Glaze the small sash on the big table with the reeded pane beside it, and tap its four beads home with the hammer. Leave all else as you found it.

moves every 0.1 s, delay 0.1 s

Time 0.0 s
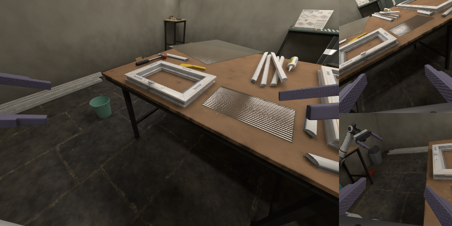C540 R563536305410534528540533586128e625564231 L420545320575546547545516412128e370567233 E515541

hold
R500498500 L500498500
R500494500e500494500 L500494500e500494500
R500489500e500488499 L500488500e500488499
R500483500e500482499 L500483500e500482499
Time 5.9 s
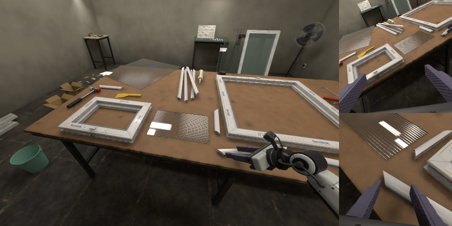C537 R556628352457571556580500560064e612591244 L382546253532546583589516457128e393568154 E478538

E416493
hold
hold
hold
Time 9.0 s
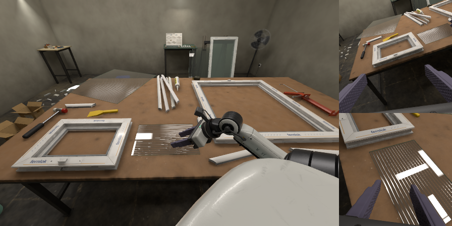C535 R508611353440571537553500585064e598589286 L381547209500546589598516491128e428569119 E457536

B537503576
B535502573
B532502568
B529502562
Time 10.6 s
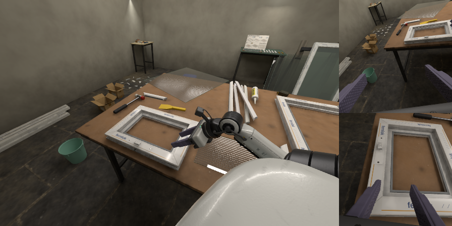C535 R508611353440571537553500585064e604589280 L381547209501546589598516491128e428568119 E457536

B451500501
B445500500
B441500500
B437500501
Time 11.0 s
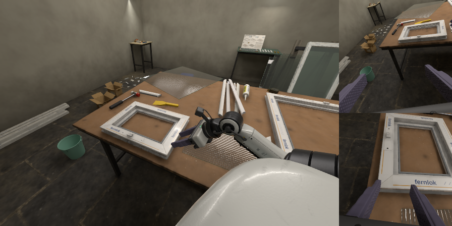C535 R508611353440571537553500585064e602589282 L381547209501546589598516491128e426568120 E457536

B434500501
B431500501
B429500500
B429500500
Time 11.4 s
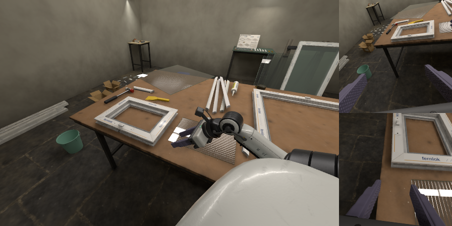C535 R508611353440571537553500585064e605589279 L381547209501546589598516491128e429568118 E457536

B429500501
B429500501
B430500501
B433500500
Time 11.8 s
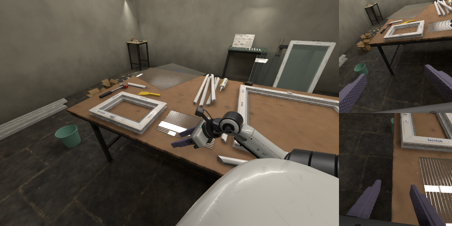C535 R508611353440571537553500585064e605589279 L381547209500546589598516491128e429569118 E457536

B436500500
B440500501
B445499501
B450500500
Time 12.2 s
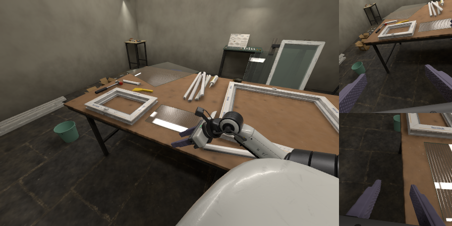C535 R508611353440571538553500585064e604589280 L381547209500545589598516491128e428569119 E457536

B455500500
B461500501
B468500501
B475500500
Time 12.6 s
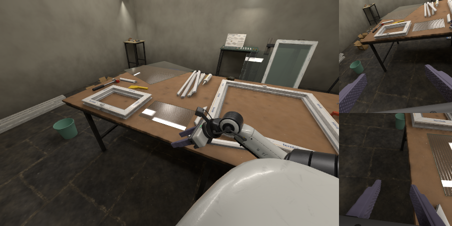C535 R508611353440571538553500585064e603589281 L381547209500545589598516491128e427569120 E457536

B482500500
B489500500
B497500499
B504500493
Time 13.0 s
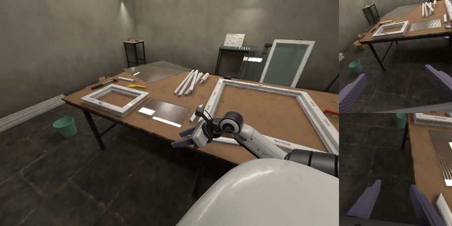C535 R508611353440571538553500585064e602589282 L381547209500545589598516491128e426569121 E457536

B509500483
B514500471
R501500500500501500500 L500500501 B519499461
B524499452
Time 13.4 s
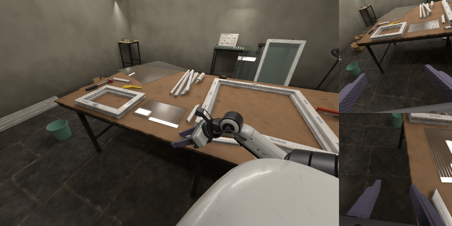C535 R508611353440571538553500585064e602589281 L381547209500545589598516491128e424569123 E457536

R501501501 L500500502 B528498444
B532498437
L500500501 B535498431
B537498426
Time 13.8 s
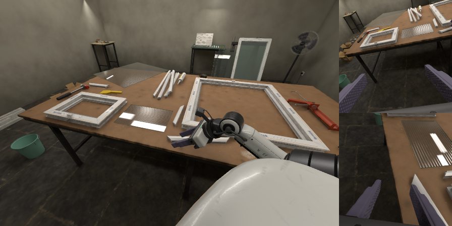C535 R509611353440571538554500584064e603589280 L381547210501546589598516491128e422568125 E457536

B538497423
B539497421
B539497421
L500500501 B538497423
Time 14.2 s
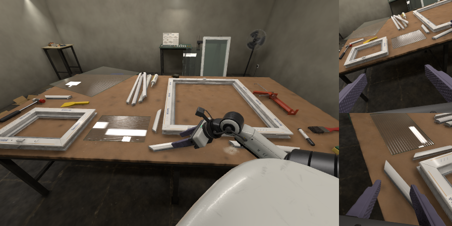C535 R509611353440571538554500584064e602589281 L381547210501546589598516491128e426568120 E457536

B537497426
R501500500 B535498431
B532498437
B528499444
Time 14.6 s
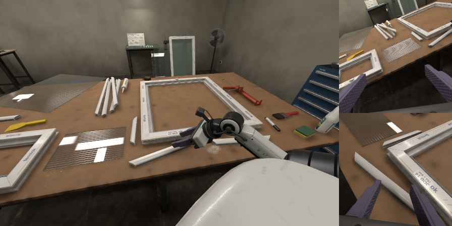C535 R509611353440571538554500584064e603589280 L381547210501546589598516491128e423568124 E457536

L501499498 B523499452
B519499462
R499500499 B514499472
L500500499 B509500483
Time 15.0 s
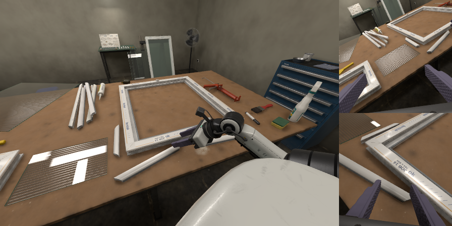C535 R509611353440571538554500584064e603589281 L381547210501546589598516491128e425568122 E457536

R499499500 L500500498 B503500493
hold
hold
hold
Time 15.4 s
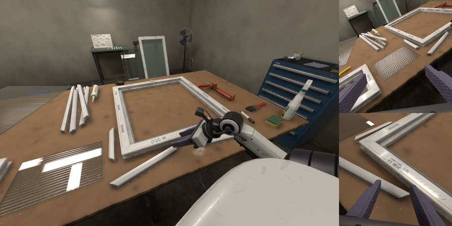C535 R508611353440571538554500584064e602589282 L381547209501546589598516491128e426569121 E457536

hold
hold
hold
E508507
E532524
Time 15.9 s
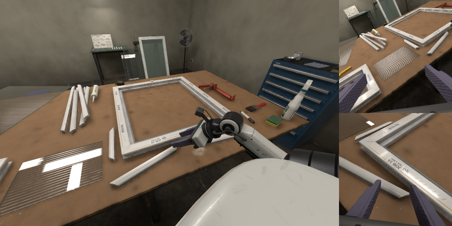C535 R509611353440571538554500584064e602589282 L381547209501546589598516491128e426568121 E457536

E564548
E590567
E599574
E586564
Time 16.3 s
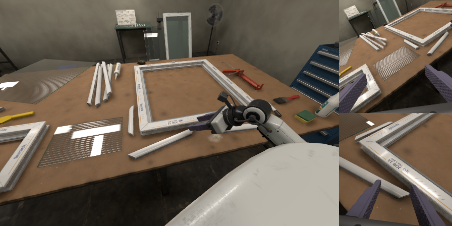C547 R542606349453571553574500567064e613585255 L380543245524546586592516465128e400564147 E473548

E556541
hold
hold
hold
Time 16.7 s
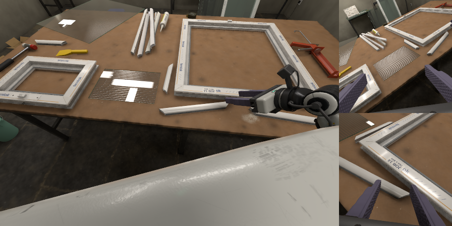C557 R569603339467571562588500547064e615582230 L387540276544546577581516444128e383561177 E487558

hold
hold
hold
L490507507501497503500
L478515514502494506500
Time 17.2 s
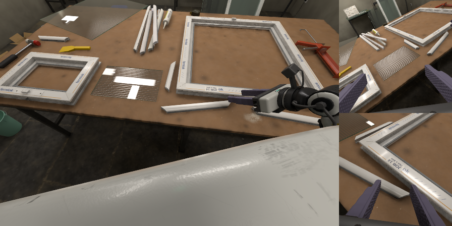C558 R570603339467571563588500547064e615581230 L385541278542546578582518445128e383561177 E487558

L466524521502492509500
L457529527502490511496
L454532531503489513500
L452533533503488515494
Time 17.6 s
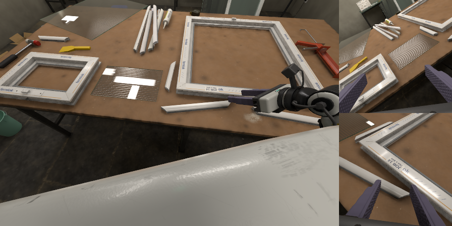C558 R570603339467571563588500547064e615581230 L369553289524548584584532457128e383562178 E487558

L452534534503488517500e497497502
L453535534503489519497
L456536535502490521500
L458535537501491523497
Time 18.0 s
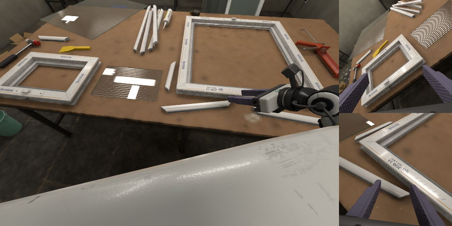C558 R570603339467571563588500547064e615581230 L348568304498548588578556471119e380560181 E487558

L463534539499493526500
L470532540498495528500
L481525538498498528500
L490518534498500526500
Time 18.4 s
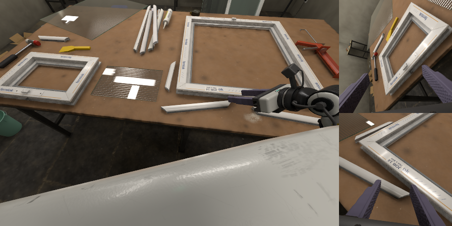C558 R570603339467571563589500547064e615581230 L336582321473544586552582474116e373554190 E487558

L497512534498502525496e493505530
L502507536497503527500e499519532
L508503539497504529500e507532534
L515499542498506530500e512536536
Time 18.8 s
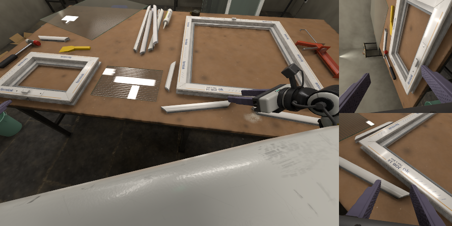C558 R570603339467571563589500547064e615581230 L336586336461534585514594469112e373561204 E487558

L521495543498508530496e514533536
L526492542497509530500e514527534
L531490540498509530500e515522532
L535489538499509531500e515519529
